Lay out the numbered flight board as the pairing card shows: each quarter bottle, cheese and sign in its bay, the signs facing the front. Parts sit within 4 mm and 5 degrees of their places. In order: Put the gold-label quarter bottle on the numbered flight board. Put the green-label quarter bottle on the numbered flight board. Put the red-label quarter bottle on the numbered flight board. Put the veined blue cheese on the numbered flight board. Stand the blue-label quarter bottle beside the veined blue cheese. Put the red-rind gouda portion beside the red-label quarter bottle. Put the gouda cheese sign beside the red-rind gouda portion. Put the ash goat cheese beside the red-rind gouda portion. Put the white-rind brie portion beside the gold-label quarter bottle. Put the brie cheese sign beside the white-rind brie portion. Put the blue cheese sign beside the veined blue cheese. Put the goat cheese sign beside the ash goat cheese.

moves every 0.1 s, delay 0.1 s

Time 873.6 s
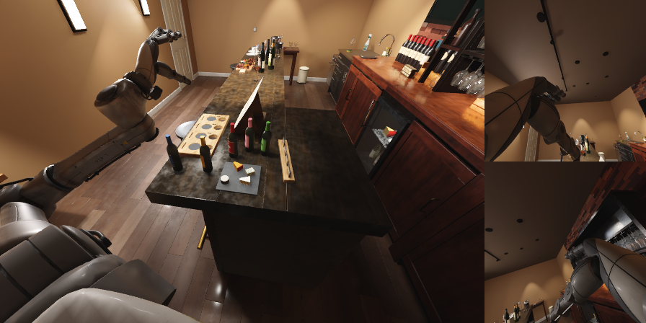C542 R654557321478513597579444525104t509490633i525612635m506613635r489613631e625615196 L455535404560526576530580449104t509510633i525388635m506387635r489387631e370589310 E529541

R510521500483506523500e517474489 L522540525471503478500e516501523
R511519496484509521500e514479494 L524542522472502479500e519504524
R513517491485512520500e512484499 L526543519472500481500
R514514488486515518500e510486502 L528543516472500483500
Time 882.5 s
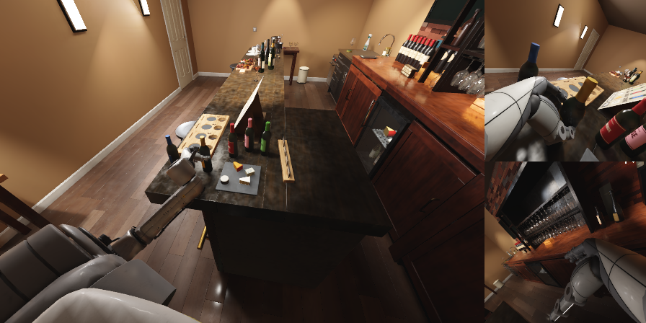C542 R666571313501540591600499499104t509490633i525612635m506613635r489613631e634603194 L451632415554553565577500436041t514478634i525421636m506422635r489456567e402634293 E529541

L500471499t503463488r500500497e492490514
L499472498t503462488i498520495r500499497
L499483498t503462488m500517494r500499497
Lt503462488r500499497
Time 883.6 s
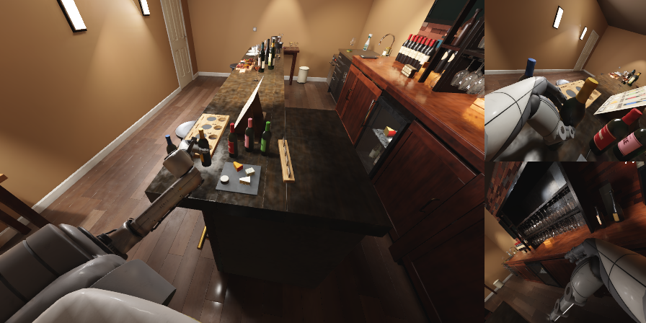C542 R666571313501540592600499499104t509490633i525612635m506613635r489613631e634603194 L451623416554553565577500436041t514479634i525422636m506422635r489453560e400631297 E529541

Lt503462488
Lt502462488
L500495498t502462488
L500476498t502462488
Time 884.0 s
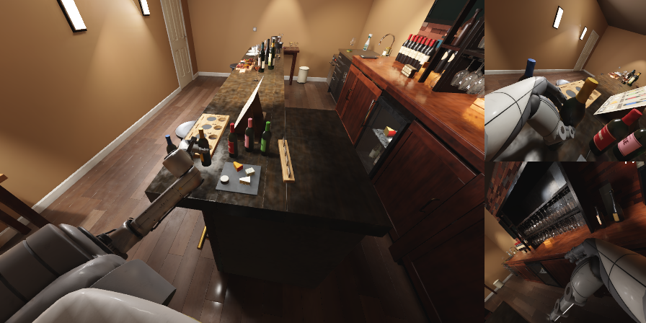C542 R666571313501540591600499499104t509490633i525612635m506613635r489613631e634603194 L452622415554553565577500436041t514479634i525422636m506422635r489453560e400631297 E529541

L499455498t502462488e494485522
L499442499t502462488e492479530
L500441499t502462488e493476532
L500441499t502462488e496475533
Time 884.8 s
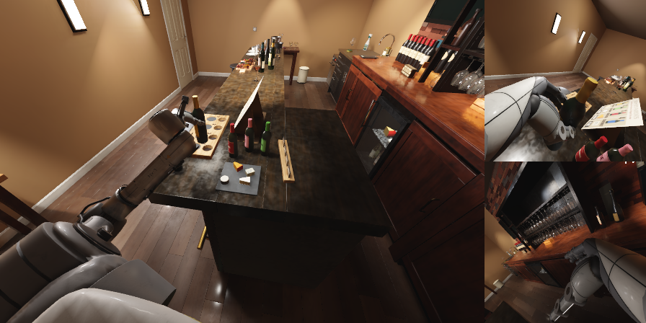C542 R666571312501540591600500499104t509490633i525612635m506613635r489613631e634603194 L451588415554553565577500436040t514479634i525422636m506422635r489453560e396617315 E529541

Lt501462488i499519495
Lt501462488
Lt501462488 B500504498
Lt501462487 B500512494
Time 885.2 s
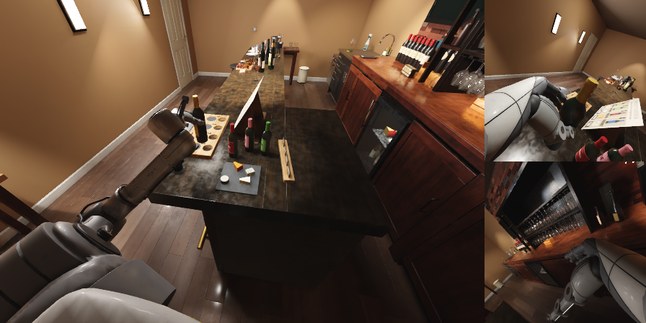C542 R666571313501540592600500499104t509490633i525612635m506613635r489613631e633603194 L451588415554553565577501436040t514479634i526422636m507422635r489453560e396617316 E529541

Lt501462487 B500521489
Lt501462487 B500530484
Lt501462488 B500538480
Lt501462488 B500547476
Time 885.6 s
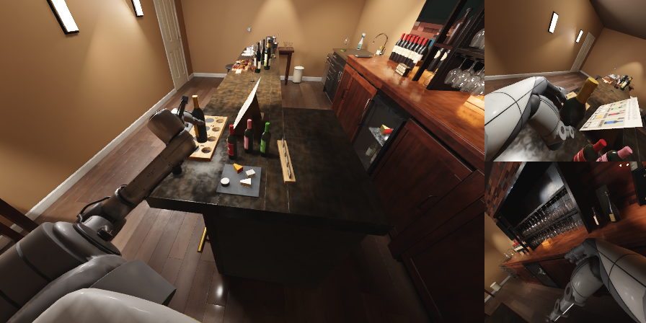C542 R665571313501540592600500499104t509490633i525612635m506613635r489613631e633603195 L451588416554553565577501436040t514479634i526422636m507422635r489453560e395617316 E529541

Lt501462488 B500553472
Lt501462487 B501559469
Lt501462487 B501564466
Lt501462488 B501568465
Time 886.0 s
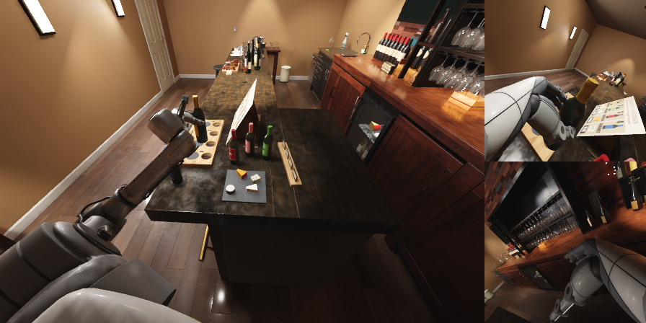C542 R666571313501540592600500499104t509490633i525612635m506613635r489613631e633603194 L451588416554553566577501436040t514479634i526422636m507422635r489453560e396617316 E529541

L498499500t501462488 B501570463
Lt501462488 B502573462
Lt501462487 B502574461
Lt501462487 B501574462
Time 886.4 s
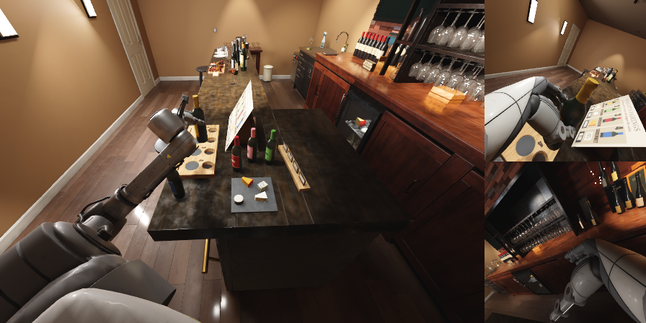C542 R666571313501540592600499499104t509490633i525612635m506613635r489613631e634603194 L452588416554553565577501436040t514479634i526422636m507422635r489453560e396617316 E529541

Lt501462488 B501571462
Lt501462488 B501569464
Lt501462488 B501565466
Lt501462487 B501561468
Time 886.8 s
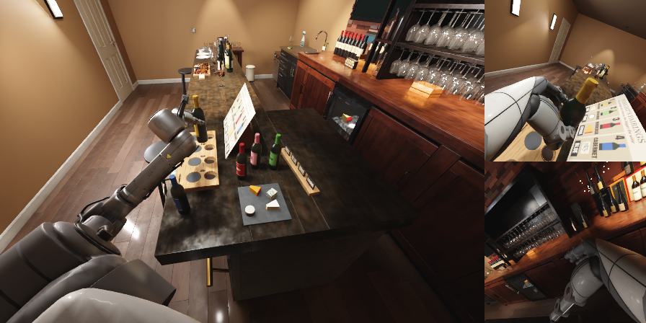C542 R666571313501540591600499499104t509490633i525612635m506613635r489613631e634603194 L452588416554553565577500436040t514479634i526422636m507422635r489453560e397617315 E529541

Lt501462487 B501555471
Lt501462488 B501548474
Lt501462488 B500541478
Lt500462487 B500533483
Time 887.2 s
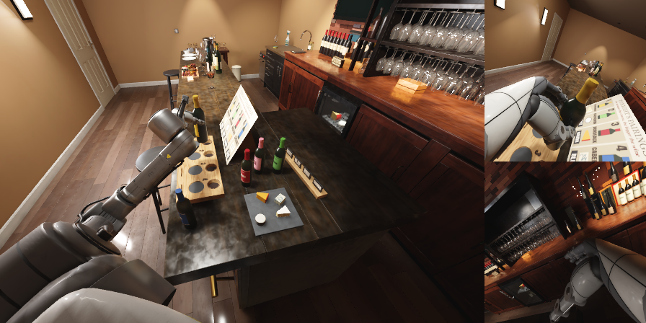C542 R666571312501540591600499499104t509490633i525612635m506613635r489613631e635603193 L452588415554553565577500436040t514479634i526422636m507422635r489453560e397617315 E529541

Lt500462487 B500524488
Lt500462487 B500515492
Lt500462488
Lt500462488
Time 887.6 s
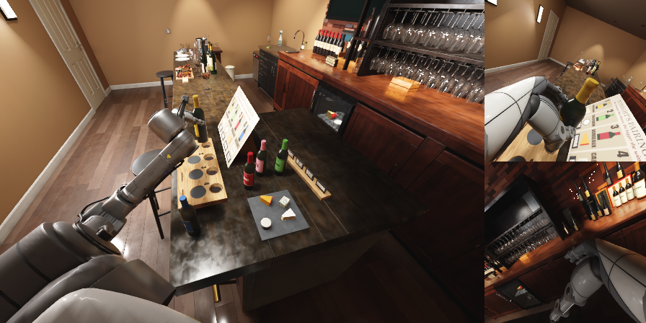C542 R666571312501540591600499499104t509490633i525612635m506613635r489613631e635603193 L452588415554553565577500436040t514479634i526422636m507422635r489453560e397617315 E529541

Lt500462488
Lt500462487
Lt500462487
Lt500462487
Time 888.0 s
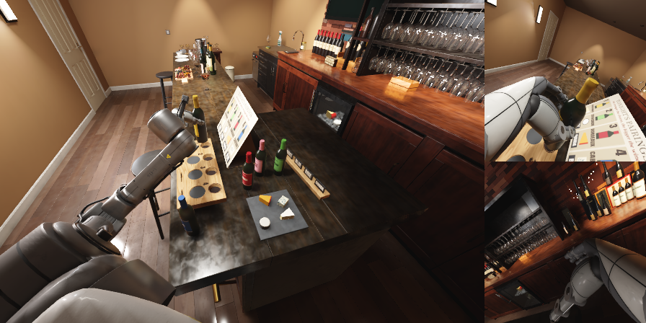C542 R666571313501540592600500499104t509490633i525612635m506613635r489613631e633603194 L451588415554553565577501436040t514479634i526422636m507422635r489453560e396617316 E529541

Lt500462488
Lt500462488
Lt500462487m500517494
Lt500462487
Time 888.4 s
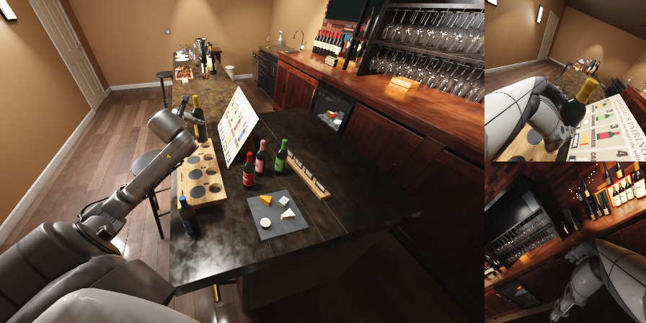C542 R666571312501540591600499499104t509490633i525612635m506613635r489613631e634603194 L452588415554553565577500436040t514479634i526422636m507422635r489453560e396617315 E529541

Lt500462487
Lt500462487e514510501
Lt500462487e539527501
Lt500462488e560536501
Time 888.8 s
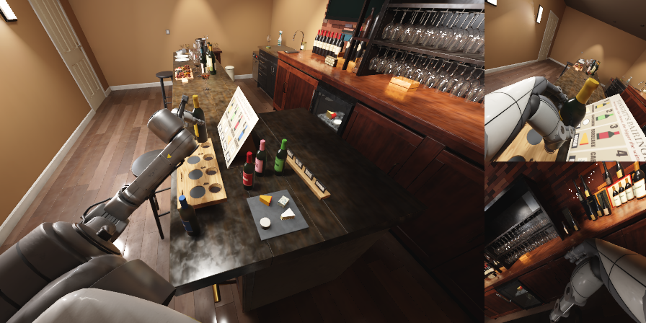C542 R666571312501540591600499499104t509490633i525612635m506613635r489613631e634603194 L451588415554553565577500436040t514479634i526422636m508422635r489453560e403622315 E529541

L501498499t500462488e570535501
Lt500462488e574528502
L500498498t500462487e577520503
Lt500462487e578513503
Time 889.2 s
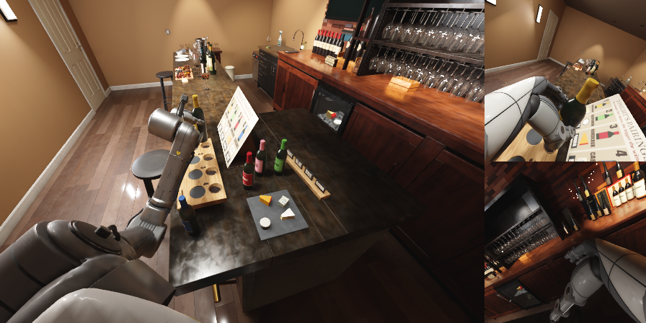C542 R666571312501540591600500499104t509490633i525612635m506613635r489613631e633603194 L451588415554553565577500436040t514479634i526422636m508422635r489453560e431633316 E529541

Lt500462488e578504504
Lt500462488e577497505
Lt500462488i497519495e576489506
Lt500462487e574482507
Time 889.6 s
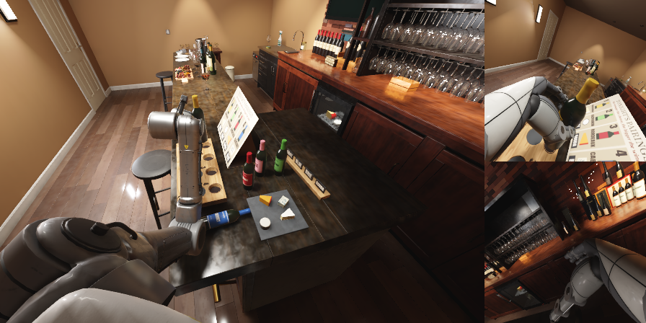C542 R666571312501540591600499499104t509490633i525612635m506613635r489613631e633603194 L451588415554553565577500436040t514479634i526422636m508422635r489453560e461633317 E529541

Lt500462487e571476508
Lt500462488e567470508
Lt500462488e562464508
L498498499t500462488e557459509
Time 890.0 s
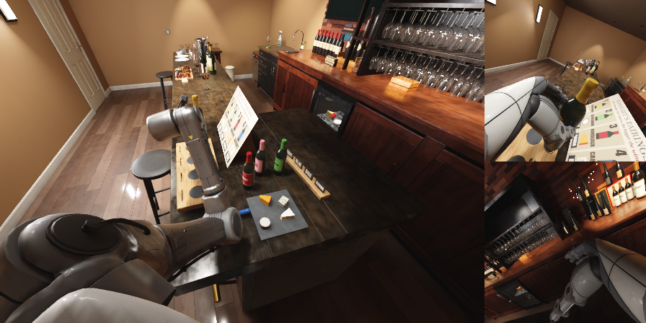C542 R666571312501540592600500499104t509490633i525612635m506613635r489613631e633603194 L451588415554553565577500436040t514479634i526422636m507422635r489453560e487622320 E529541

L498498499t500462487e553455509
Lt500462487e548451510
Lt500462488e543448510
Lt500462488e538445510
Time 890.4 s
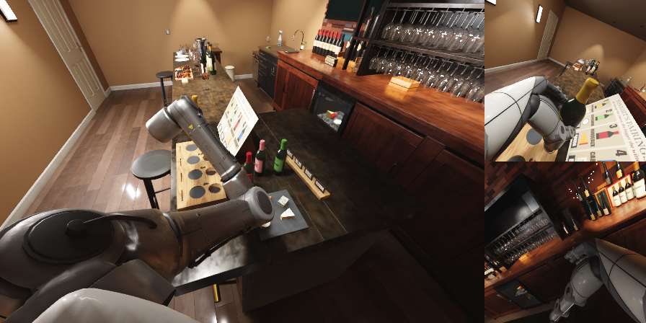C542 R666571312501540592600500499104t509490633i525612635m506613635r489613631e633603194 L451588415554553565577500436040t514479634i526422636m507422635r489453560e506603324 E529541

Lt500462488e533443509
Lt500462487e527441510
Lt500462487e521445509
Lt500462488e512465505
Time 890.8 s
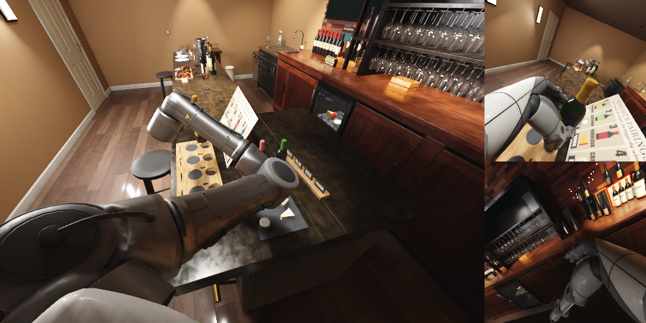C542 R666571312501540592600500499104t509490633i525612635m506613635r489613631e633603194 L451588415554553566577501436040t514479634i526422636m507422635r489453560e517580328 E529541

L498498499t500462488
Lt500462487
Lt500462487
Lt500462487
L498487500500499500500t500462488e502483504
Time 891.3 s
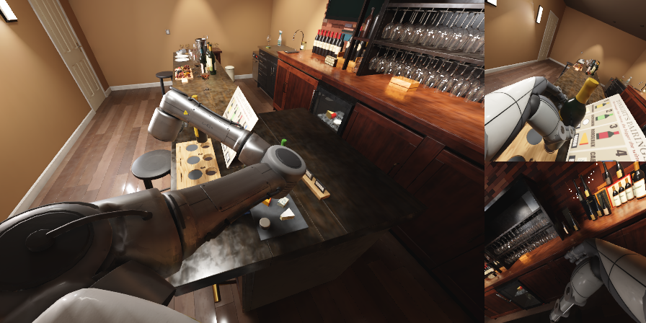C542 R666572312501540592600500499104t509490633i525612635m506613635r489613631e633603193 L451588415554553565577501436040t514479634i526422636m507422635r489453560e518577329 E529541

L497467503500498500500t500462488e505451510
L496450505500497500500t500462487e507425511
Re500500503 L497444505t500462487e505417507
L497444507500497500500t500462487e501418500
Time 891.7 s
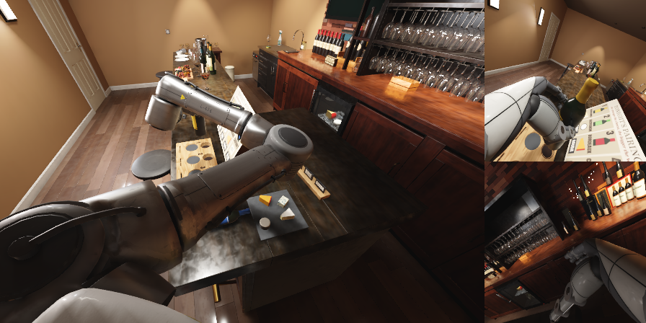C542 R666571312501540591600500499104t509490633i525612635m506613635r489613631e633603193 L450574417552553567579501438040t514479634i526422636m507422635r489453560e520551332 E529541

L496445511500495500500t500462488e498422494
L495452520499491500500t500462488e496436491
L494460531499487500500t500462487e497462493
L493473542500483500500t500462487
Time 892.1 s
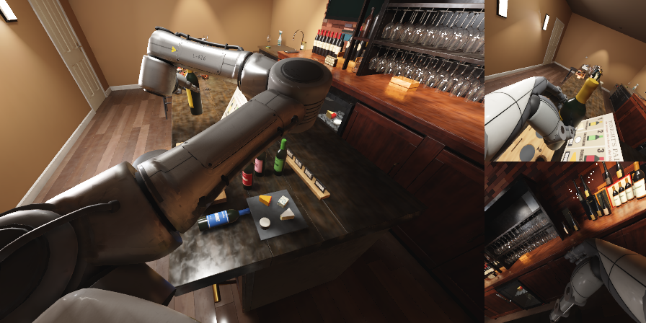C542 R666571312501540592600499499104t509490633i525612635m506613635r489613631e633603194 L449554424546554571584500445040t514479634i526422636m507422635r489453560e519525330 E529541

L492487549500480500500t500462487
L492503550501480500500t500462488
L493518546502481500500t500462488
L494533537502484500500t500462487
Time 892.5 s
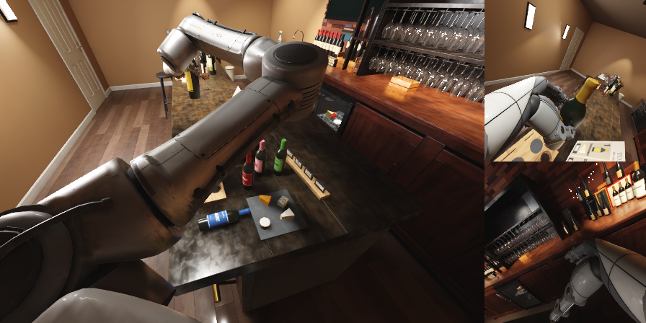C542 R666571312501540591600500499104t509490633i525612635m506613635r489613631e633603193 L445551445524554581596499472040t514479634i526422636m507422635r489453560e516530334 E529541

L495545527501488500500t500462487
L496552517501492500500t500462487e494555511
L496555510501495500500t500462487e493551508
L497555505501497500500t500462487e494546504
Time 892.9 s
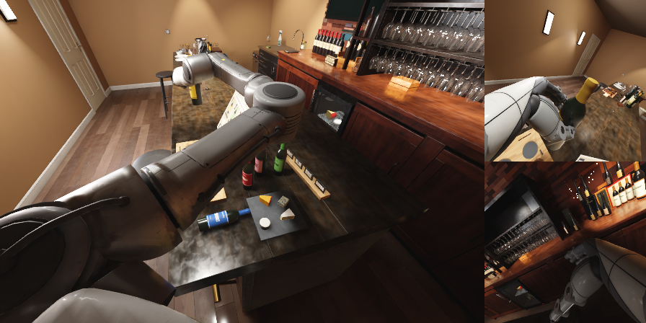C542 R666571312501540591600500499104t509490633i525612635m506613635r489613631e633603193 L444571455514554583599500484040t514479634i526422636m507422635r489453560e513550339 E529541

L497555502500498500500t500462487e495544500
L498554501500498500500t500462487e493543500
L497554501t500462487e491545499
L498554501501499500500t500462487e489546498
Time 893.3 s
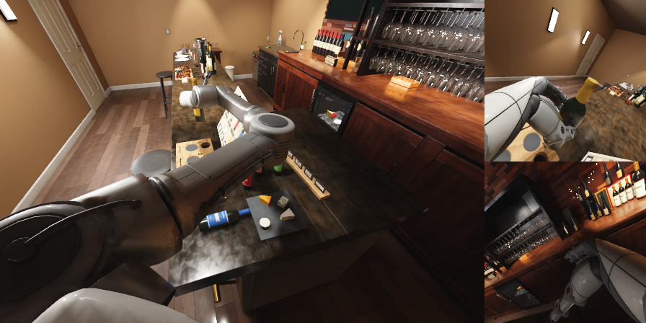C542 R666571312501540592600500499104t509490633i525612635m506613635r489613631e633603193 L444591456511554584599500487040t514479634i526422636m507422635r489453560e511567339 E529541

L497554501501499500500t500462487e486549496
L498554501500499500500t500462487e484548495
L498553501500499500500t500462487e481547495
L498541500t500462487e483537495
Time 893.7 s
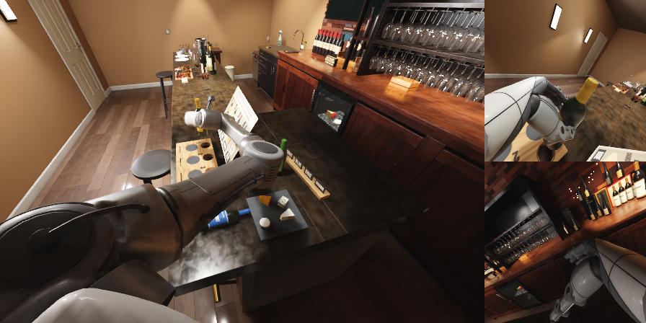C542 R666571312501540591600500499104t509490633i525612635m506613635r489613631e633603193 L443614457510554584599500488040t514479634i526422636m507422635r489453560e505585337 E529541

L498520499t500462487e489521497
Lt500462487e495507500
Lt500462487
Lt500462487
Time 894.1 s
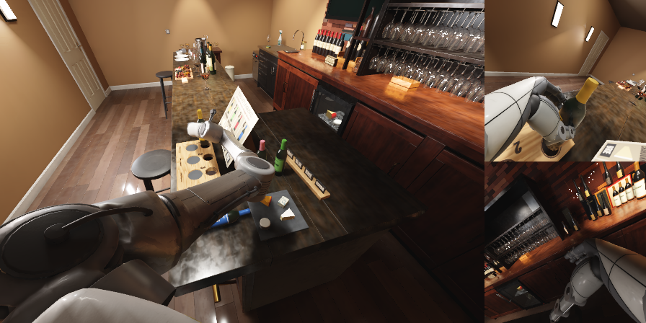C542 R666571312501540591600499499104t509490633i525612635m506613635r489613631e633603193 L443623458510553584599500488040t514479634i526422636m507422635r489453560e503590336 E529541

Lt500462487
Lt500462487
L497497499t499462487
Lt499462487
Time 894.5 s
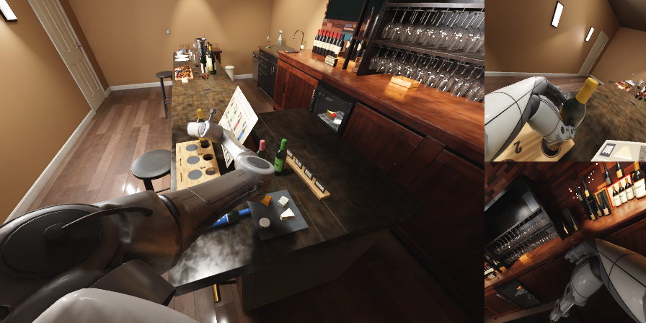C542 R666571312501540591600500499104t509490633i525612635m506613635r489613631e633603193 L443622458510553584599500488040t514479634i526422636m507422635r489453560e503590336 E529541

Lt499462487
L498498498t499462487
Lt499462487
L498499498t499462487
L499507497500500499500t499462487
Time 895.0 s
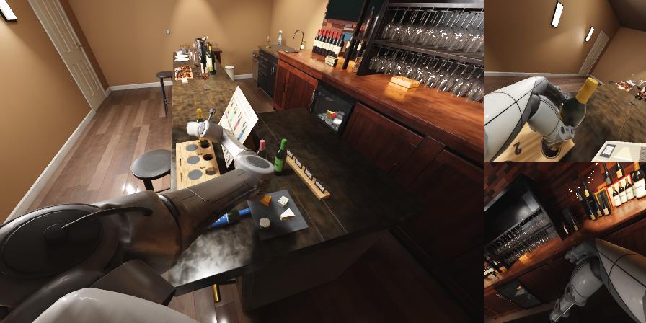C542 R666571312501540592600500499104t509490633i525612635m506613635r489613631e633603193 L443622458510553584599500488040t514479634i526422636m507422635r489453560e503590336 E529541

L499515497t499462487
L499518497t499462487
L498516498t499462487
L498515497t499462487i498519495
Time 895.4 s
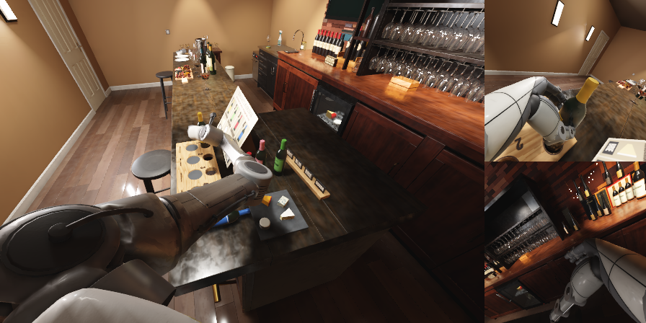C542 R666571312501540592600500499104t509490633i525612635m506613635r489613631e633603194 L443629458510553584599499489040t514479634i526422635m507422635r489453560e501595335 E529541

L496512500t499462487
L497503500t499462487
Lt499462487
Lt499462487
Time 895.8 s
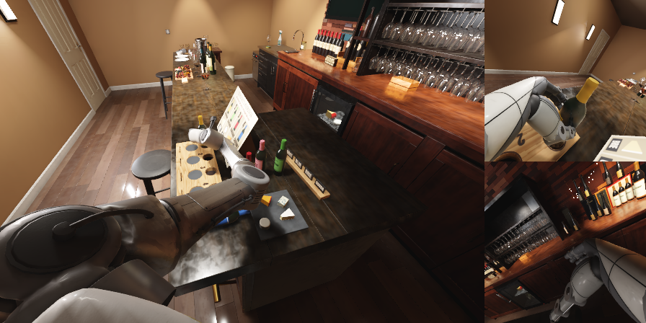C542 R666571312501540592600500499104t509490633i525612635m506613635r489613631e633603193 L443631458510553584599499488040t514479634i526422635m507423635r489453560e500597334 E529541

Lt499462487
Lt499462487
Lt499462487
L497500499t499471492i499514497m499513496
Lt499490498i500505499m500505499
Lt500501500i500499500m500499500
hold
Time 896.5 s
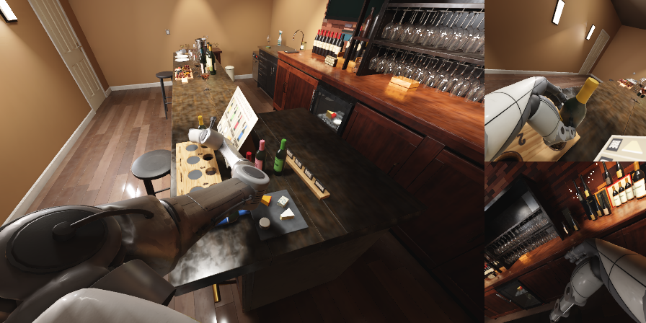C542 R666571312501540592600500499104t509490633i525612635m506613635r489613631e633603194 L443631458510553584599499488043t513481634i526421636m507422635r489453560e499597335 E529541

Li500499500m500499500
Lt500499500i500499500m500499500
Lt500501500i500497500m500497500
Lt499504500i500494500m500493500r500501503
Lt499507500i500491500m500491500r500501505
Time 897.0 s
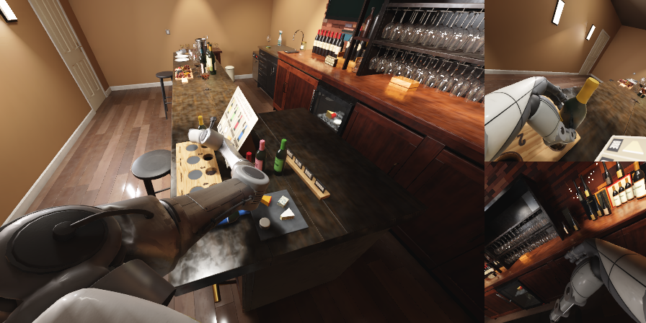C542 R666571312501540592600500499104t509490633i525612635m506613635r489613631e633603194 L443631458510553584599499489050t513484634i526417636m507418635r489453561e499597334 E529541

Lt499509500i500490500m500490500r500501506
Lt499505500i499494500r500501506
Lt500501500r500501505
Lr500502504
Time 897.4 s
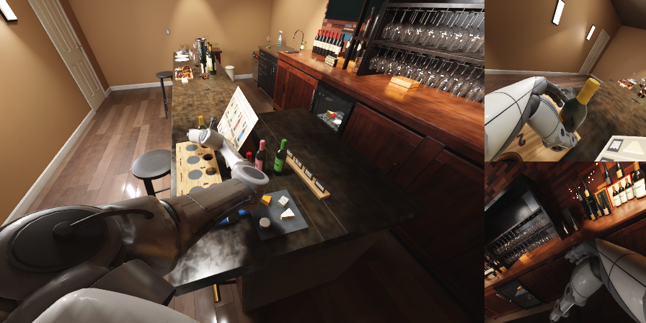C542 R666571312501540592600500499104t509490633i525612635m506613635r489613631e633603194 L443631458510553584599499489066t512491634i525409636m507408635r489455569e500597334 E529541

Lm499500500
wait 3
L499499499
hold
L499500499
hold
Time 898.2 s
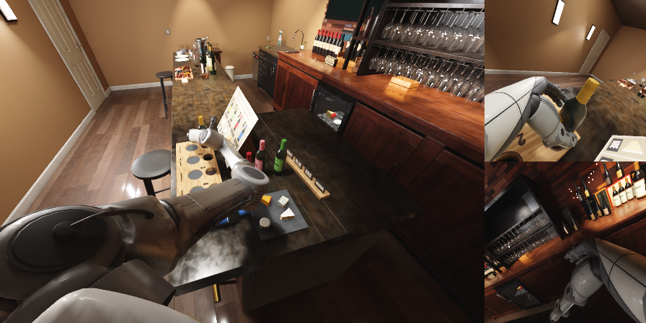C542 R666571312501540592600500499104t509490633i525612635m506613635r489613631e633603194 L443632458510553584599499489066t512490634i525409636m506408635r489457571e499598334 E529541

hold
hold
L496496490e510487501
L495494480499499499500e521474500
L495492470e528462500
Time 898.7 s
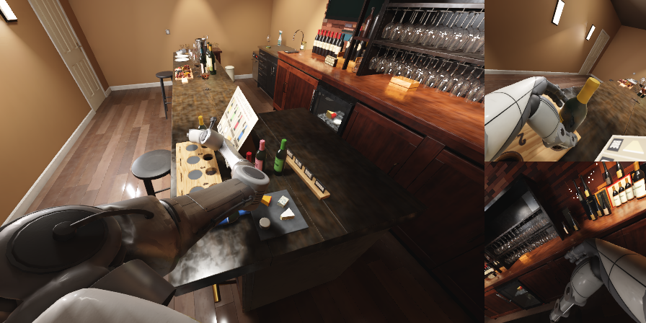C542 R666571312501540592600499499104t509490633i525612635m506613635r489613631e633603193 L443631454510553584599499489066t512490634i525409636m506408635r489457571e504592334 E529541

L494493464e528450502
L494494464500500500500
L496496477
hold
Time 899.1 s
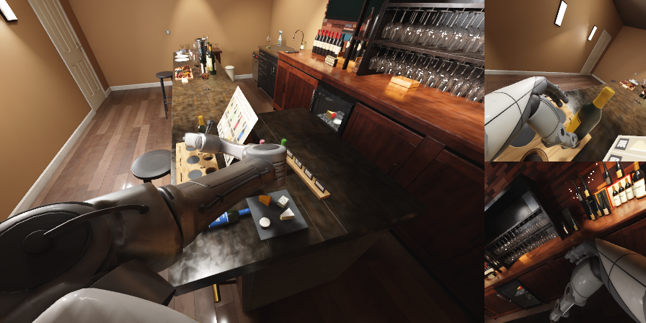C542 R666571312501540592600500499104t509490633i525612635m506613635r489613631e633603194 L441628443510553584599499489066t512490634i525409636m506408635r489457571e512570337 E529541

hold
L497500499
hold
Rr500498500
